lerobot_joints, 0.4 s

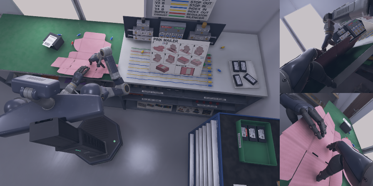R joints 55 45 -49 99 68 -98 -40, 463 -225 895, 0 0 -100, 50 87 0, 96, tips 15 -12 123, 21 106 124, 4 106 126, -13 107 122, -28 104 102. L joints -30 -7 -18 112 -22 -20 19, 393 -131 896, 58 -50 -65, -48 43 -76, 96, tips 15 12 123, 21 -106 124, 4 -106 125, -13 -107 122, -28 -104 102. Torso joints 520. Base. Camera -367 -409 2140, 38 -8 -92, -22 -97 -1
{"right_j1.pos": 54.7, "right_j2.pos": 45.3, "right_j3.pos": -48.9, "right_j4.pos": 98.7, "right_j5.pos": 68.2, "right_j6.pos": -97.7, "right_j7.pos": -39.7, "right_grip.pos": 100, "right_thumb_x.pos": 14.9, "right_thumb_y.pos": -12.1, "right_thumb_z.pos": 123.0, "right_index_x.pos": 21.1, "right_index_y.pos": 105.7, "right_index_z.pos": 124.2, "right_middle_x.pos": 3.9, "right_middle_y.pos": 106.0, "right_middle_z.pos": 125.7, "right_ring_x.pos": -12.5, "right_ring_y.pos": 106.7, "right_ring_z.pos": 121.6, "right_little_x.pos": -28.2, "right_little_y.pos": 104.4, "right_little_z.pos": 102.2, "left_j1.pos": -30.1, "left_j2.pos": -6.9, "left_j3.pos": -18.3, "left_j4.pos": 111.9, "left_j5.pos": -22.0, "left_j6.pos": -19.7, "left_j7.pos": 18.7, "left_grip.pos": 100, "left_thumb_x.pos": 15.1, "left_thumb_y.pos": 12.3, "left_thumb_z.pos": 122.9, "left_index_x.pos": 21.1, "left_index_y.pos": -105.7, "left_index_z.pos": 124.2, "left_middle_x.pos": 4.0, "left_middle_y.pos": -106.2, "left_middle_z.pos": 125.3, "left_ring_x.pos": -12.5, "left_ring_y.pos": -106.9, "left_ring_z.pos": 121.6, "left_little_x.pos": -28.1, "left_little_y.pos": -104.4, "left_little_z.pos": 102.2, "t1.pos": 520.5, "forward.pos": 0.0, "left.pos": 0.0, "turn_left.pos": 0.0}

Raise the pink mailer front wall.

{"right_j1.pos": 56.9, "right_j2.pos": 40.8, "right_j3.pos": -52.5, "right_j4.pos": 97.0, "right_j5.pos": 65.3, "right_j6.pos": -94.1, "right_j7.pos": -44.2, "right_grip.pos": 100, "right_thumb_x.pos": 15.0, "right_thumb_y.pos": -11.9, "right_thumb_z.pos": 123.2, "right_index_x.pos": 21.1, "right_index_y.pos": 105.6, "right_index_z.pos": 124.3, "right_middle_x.pos": 4.0, "right_middle_y.pos": 106.0, "right_middle_z.pos": 125.7, "right_ring_x.pos": -12.6, "right_ring_y.pos": 106.7, "right_ring_z.pos": 121.6, "right_little_x.pos": -28.2, "right_little_y.pos": 104.3, "right_little_z.pos": 102.2, "left_j1.pos": -28.4, "left_j2.pos": -9.0, "left_j3.pos": -19.6, "left_j4.pos": 109.4, "left_j5.pos": -26.5, "left_j6.pos": -15.2, "left_j7.pos": 22.8, "left_grip.pos": 100, "left_thumb_x.pos": 15.4, "left_thumb_y.pos": 11.4, "left_thumb_z.pos": 123.3, "left_index_x.pos": 21.1, "left_index_y.pos": -105.7, "left_index_z.pos": 124.2, "left_middle_x.pos": 4.0, "left_middle_y.pos": -106.2, "left_middle_z.pos": 125.3, "left_ring_x.pos": -12.6, "left_ring_y.pos": -106.9, "left_ring_z.pos": 121.5, "left_little_x.pos": -28.2, "left_little_y.pos": -104.4, "left_little_z.pos": 102.2, "t1.pos": 520.9, "forward.pos": 0.1, "left.pos": 0.0, "turn_left.pos": 0.0}
